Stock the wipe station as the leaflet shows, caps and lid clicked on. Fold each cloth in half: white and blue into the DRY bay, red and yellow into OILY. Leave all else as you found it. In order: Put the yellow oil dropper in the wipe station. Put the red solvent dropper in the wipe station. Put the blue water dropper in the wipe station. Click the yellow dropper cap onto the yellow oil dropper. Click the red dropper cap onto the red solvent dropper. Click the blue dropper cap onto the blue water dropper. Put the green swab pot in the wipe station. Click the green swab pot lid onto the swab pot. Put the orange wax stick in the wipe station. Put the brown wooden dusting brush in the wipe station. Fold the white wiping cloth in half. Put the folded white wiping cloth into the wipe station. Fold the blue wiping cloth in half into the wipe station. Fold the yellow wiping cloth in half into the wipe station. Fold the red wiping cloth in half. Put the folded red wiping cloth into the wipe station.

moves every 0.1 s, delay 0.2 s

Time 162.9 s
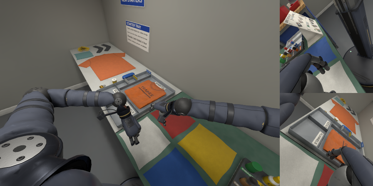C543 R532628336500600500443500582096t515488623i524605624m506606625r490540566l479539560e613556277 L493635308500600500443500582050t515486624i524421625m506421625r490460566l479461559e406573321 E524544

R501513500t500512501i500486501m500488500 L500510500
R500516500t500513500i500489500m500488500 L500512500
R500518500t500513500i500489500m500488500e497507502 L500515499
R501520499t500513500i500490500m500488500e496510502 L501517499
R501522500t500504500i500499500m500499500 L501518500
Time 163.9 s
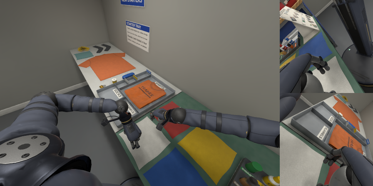C543 R533647336500600500443500582049t516516624i523579625m506581625r490540565l479539559e610569277 L494651308500600500443500582050t515486624i524421625m506421625r490460566l479461559e409580321 E524544

R501522500 L501517500
R501520500i500501500 L501516500
R501518500 L501515500
R501517500e495507501 L500513500e504503502
R500515500e495506502 L500511500
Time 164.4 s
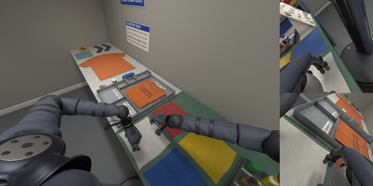C543 R533659336500600500443500582050t515514624i524579625m506579625r490540566l479539559e608577276 L494661309500600500443500582050t515486624i524421625m506421625r490460566l479461559e411585321 E524544

R500512500500500500500e497507500 L500510500
R500510499e497507499 L500509499
R501508500e498506499 L501507500
R501506500 L501505500
R501505500 L500504500
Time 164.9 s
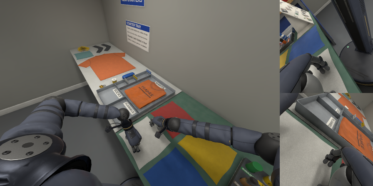C543 R534666336500600500443500582050t515514624i524579625m506579625r490540566l479539559e606580276 L495667309500600500443500582050t515486624i524421625m506421625r490460566l479461559e413586321 E524544

hold
hold
hold
R500501500
L500501500
R500502500 L500502500
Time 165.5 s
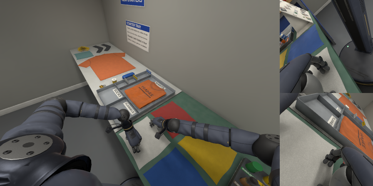C543 R534668336500600500443500582050t515514624i524579625m506579625r490540566l479539559e606581276 L495668309500600500443500582050t515486624i524421625m506421625r490460566l479461559e413587321 E524544

L500503499
R499502499
R499503499 L500501500
R500504500
R500504500 L500502500
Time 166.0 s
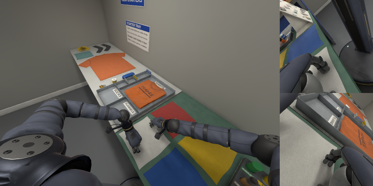C543 R534669336500600500443500582050t515514624i524579625m506579625r490540566l479539559e605582276 L495669309500600500443500582050t515486624i524421625m506421625r490460566l479461559e413587321 E524544

Rm501500501 Li499500501m501499501
Rt501501501
Rm501501501 Li499499501
Ri499501501
hold
Rt500506500i500495500m500495500 Lt500495500i500506500m500505500
hold
R501504499i500495500 Lm500505500
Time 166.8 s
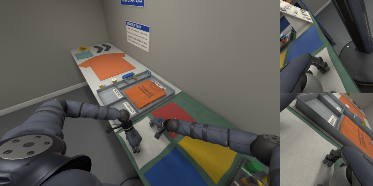C543 R534669337500600500443500582050t515514625i523579626m507579625r490540566l479539559e605582276 L495669309500600500443500582049t515486624i523422626m507421625r490460566l479461559e414587321 E524544

Rt501501500i500495500m500495500 Lt500496500i500507499m500506499
Ri500495500m500495500 Lt500496500i500507499m500505500
R500503500i500494500m500495500 Li500502499m500505500
Ri500494500m500495500 Lt500496500m500504500
R501504499i500494500m500494500 Lt500496500m500505500
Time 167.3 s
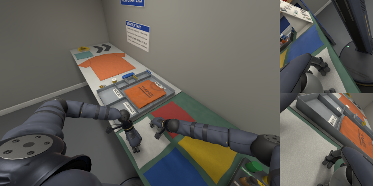C543 R533669336500600500443500582044t514514625i524573626m507573625r490540566l479539559e605582276 L495669308500600499443501582037t515479624i524425626m507429625r490460566l479461559e414587321 E524544

R501504499i500493500m500494500 Li499500500m500503500
Ri500492499m500494499 Lt500496500i500499500m500501500
Ri500497499m500494499 Lt500496500
Rm500495500 L499503502t500496500
Rm500496500 Lt500495500
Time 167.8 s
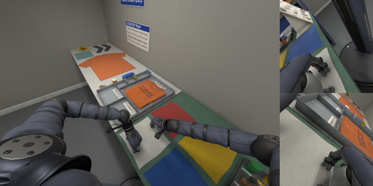C543 R533669337499600501443499582038t515514625i524569626m507565625r490540566l479539559e605582276 L495669308500600500443501582033t515475624i524425625m507430626r490460566l479461559e413587321 E524544

Rm500496500 Lt500495500m500501500
Rm500495500 Lt500494500
Rm500495500
Rm500495500 Lt500494498i500502500m499503499
Rm500495500 L500503500t501482494i499508499m499510497r500500498l500499498
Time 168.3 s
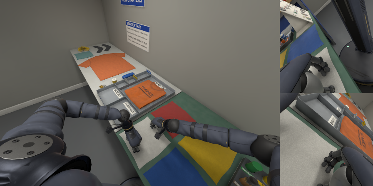C543 R534669336500600500443499582034t515515625i524569626m507558625r490540566l479539559e605582276 L495668309500600500443500582032t515473625i524424625m507429626r490460566l479461559e414587321 E524544

Rm500495500 Lt502472490i499514498m499515495r500500497l500500497
Rt500504500m500499500 Lt503473489i499515497m499514495
Rt501516498i499494499m499494497r500500499l500500499 Lt502484493i499513497m500509497r500500497l501500498
R500500500500500500500t502527494i498489497m498489494r500500497l501500497 L500500500t498517507i500498501m501496504r500500503l500500503
Rt503535490i498485495m498485492 Lt497518509i501498502m501497504
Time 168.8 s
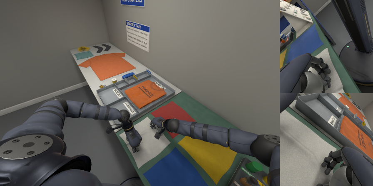C543 R533669337500600501443499582031t515515625i524567625m507556626r490540566l479539559e605582276 L495669309500600500443500582000t518446616i523437623m505443621r490460563l479461557e414587321 E524544

Rt502527491i498487496m499488494r500500497 Lt497515508m500498504
Rt501514495m500492497r500500497l501501498 Lt499503502i501501501m500503501
R500500500i499494499l501500498 Lt500497501i500503501m500504501
Rt501508498i499492498m499495500r500500497l500500498 Lt500496500m500505500
Rt501509497i499490497m499495499r500500497l500500498 Lt500496500i500504500m500506499
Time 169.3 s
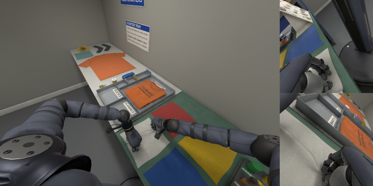C543 R533668336500600501443499582000t517546618i522555622m505540619r490540562l479540556e605582276 L495668308500600500443500582008t515461624i524436625m506441625r490460566l479461560e414587321 E524544

Rt501510496i499490497l500500498 Lt500495500i500506500m500506500
Rt501512495i498488496r500501497l500501498 Lt500495500m500505500
Rl500501498 Li500502499m500505500
Lt500496499i499504499
Rt501512495i498488495r499501499l500501499 Lt501488495i498508497m499508496r500500498l500500498
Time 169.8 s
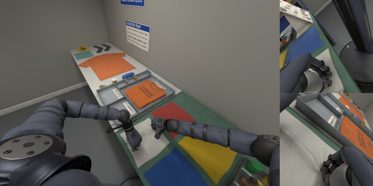C543 R533668337500600501443499582000t517547619i522553624m505537619r491540558l479540553e605582276 L495668308500600500443500582000t515457625i524440626m506447626r490460566l479461560e413587321 E524544

Lt502477489i498513496m498512493r500500497
Ri498487495 Lt503472484i497515494m498516490r500500498l501500498
Rt501506498i499492497m501504502r500501501l500500501 Lt502481490i498508497m500509494
Rt500489503i501508500m502520506r500500502l501498502 Lt500508500i500493500m501489501r500500501l501500501
Rt499472505i502522502m503534507r500499505l500499505 Lt500525503i501480501m501475503r500500502l500500502
